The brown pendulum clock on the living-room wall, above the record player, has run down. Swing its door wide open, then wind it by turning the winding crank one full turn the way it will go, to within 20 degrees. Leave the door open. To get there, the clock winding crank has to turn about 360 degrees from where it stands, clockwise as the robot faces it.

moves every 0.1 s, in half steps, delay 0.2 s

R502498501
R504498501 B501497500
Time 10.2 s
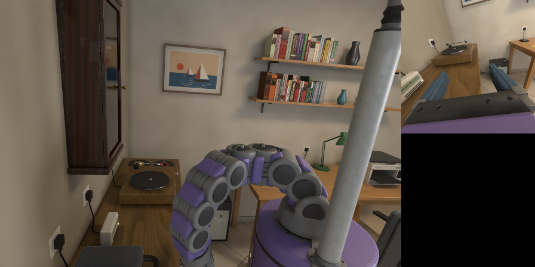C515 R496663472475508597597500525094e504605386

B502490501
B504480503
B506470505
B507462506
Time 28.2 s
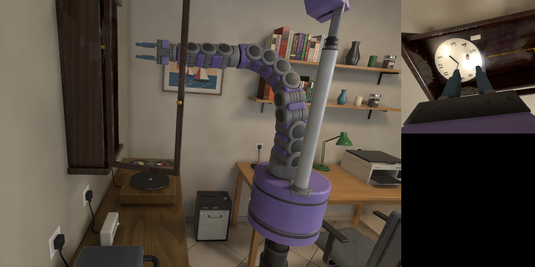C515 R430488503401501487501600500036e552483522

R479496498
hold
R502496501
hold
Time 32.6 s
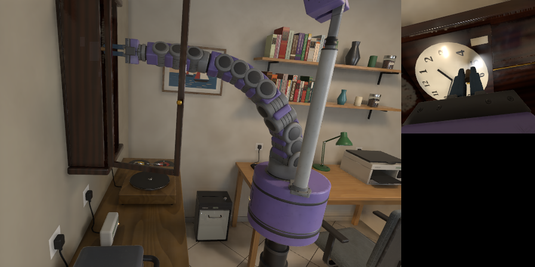C515 R401490500401500487500600499014e524496511

R507522466
R508514462
R508504462
R509494461
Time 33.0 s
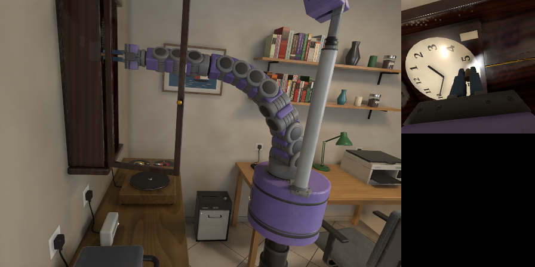C515 R402495495401500487500600499014e525497509

R509484461
R508474462
R507462471
R507456483501500503500
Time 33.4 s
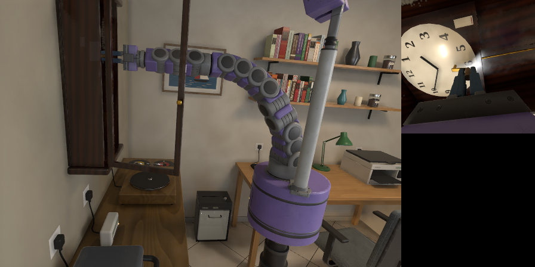C515 R403496488401500487501600499014e526494504

R504452495
R502452507501500503506
R502458518
R501462526
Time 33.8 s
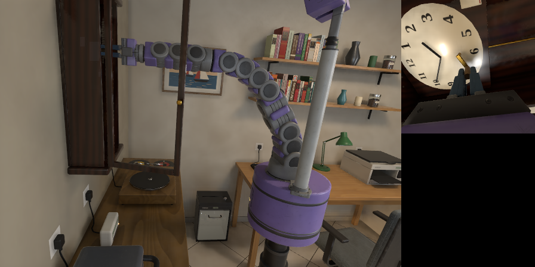C515 R404490481401500486500600500014e527491498

R500468532
R501474537
R501480541
R499484547
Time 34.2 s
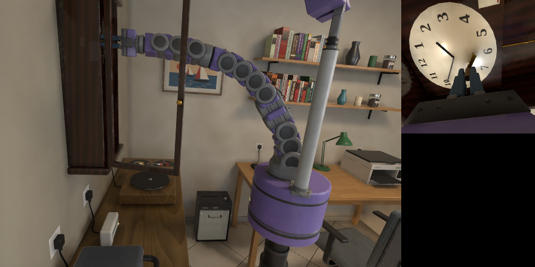C515 R403482484401500486500600500014e526491499

R500494549
R499502547
R500514543
R501522541
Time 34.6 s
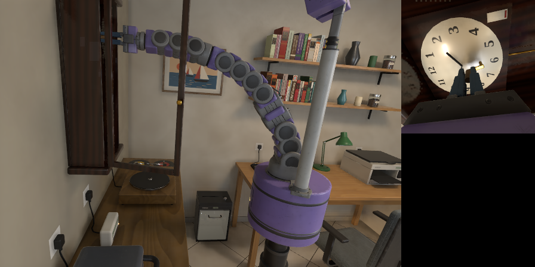C515 R402479491401500486500600500014e524490504

R502530533
R502536522
R503532510
R504526500
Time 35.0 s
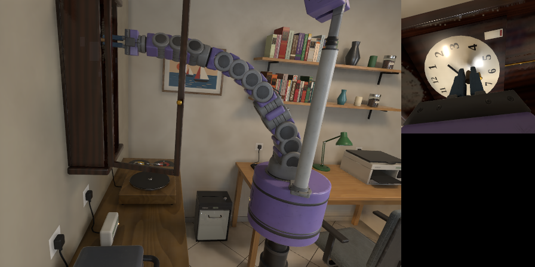C515 R401482499401499486499600499014e524491509

R503522497
R504516495
R504510495
hold
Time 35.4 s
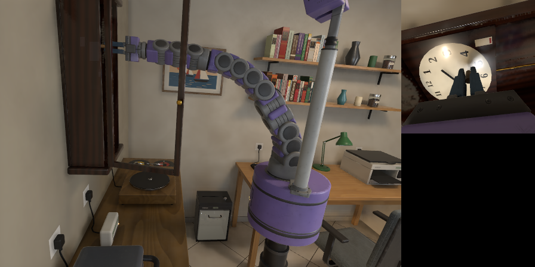C515 R401487501401500487500600499014e524493510

hold
R504496500500500500500
hold
hold
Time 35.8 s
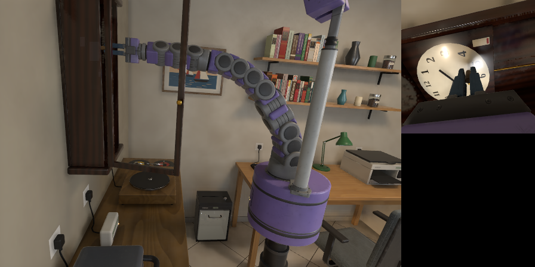C515 R401489501401500487500600499014e524493510

hold
R504496500
hold
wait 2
R506496502500500500522
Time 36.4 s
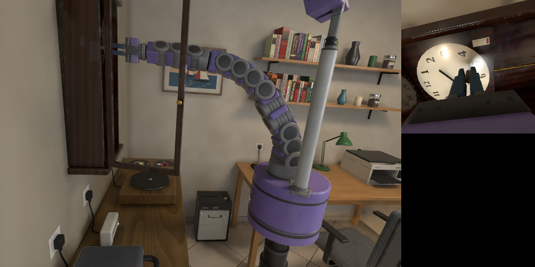C515 R401489501401500487500600499014e525493510

hold
hold
hold
R503498503
R512498503
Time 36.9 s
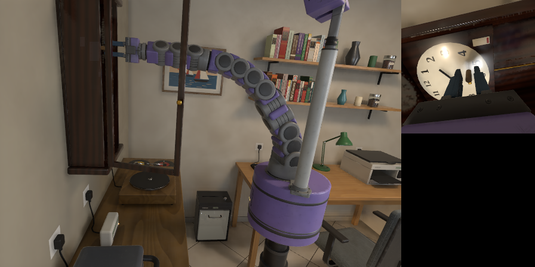C515 R401488501401500487500600500033e525492510

R527500502
R548498504501498498500
R564496508502500494500
R577490513502500490500
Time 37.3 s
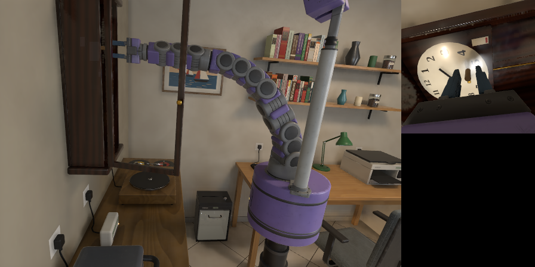C515 R403489501401500487500600499036e527492511

R584488516501500486500
R581488517502500484500
R567490516502500484500
R551488513501500486500
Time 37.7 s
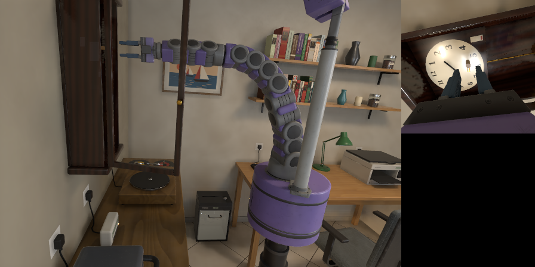C515 R419487502401506486506600500036e542483515

R535492509503500488500
R521494506501502492500
R511496504
R505496504
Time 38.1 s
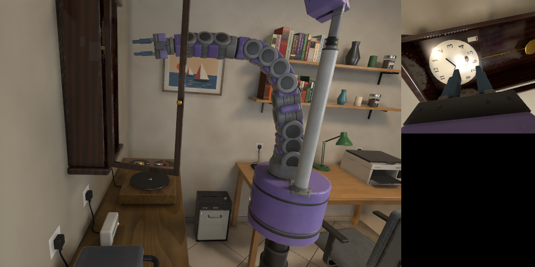C515 R430485504402515486515599502036e553476511

hold
hold
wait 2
R506496502
hold
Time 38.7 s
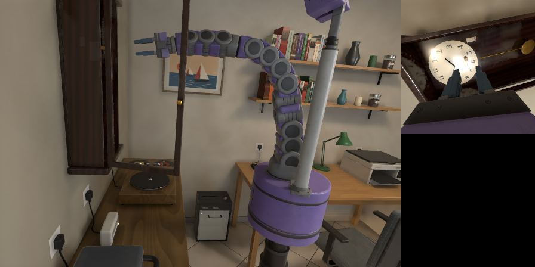C515 R431486504402517487517598502036e553475510

hold
R504496501
hold
hold
hold
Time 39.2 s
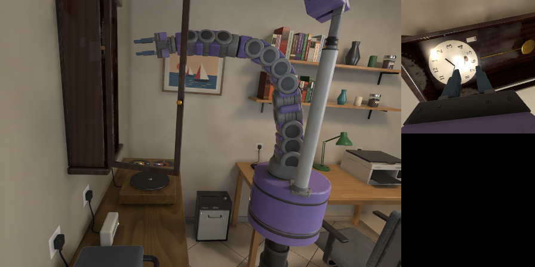C515 R431485504402517487517598502036e554475510

hold
hold
hold
hold
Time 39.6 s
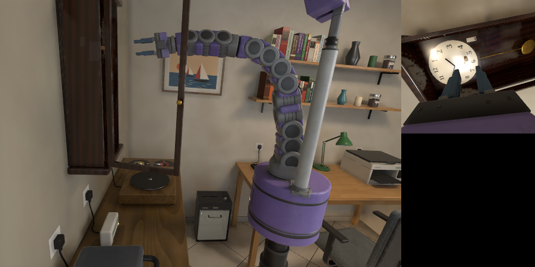C515 R431485504402517487517598502036e554475510

done
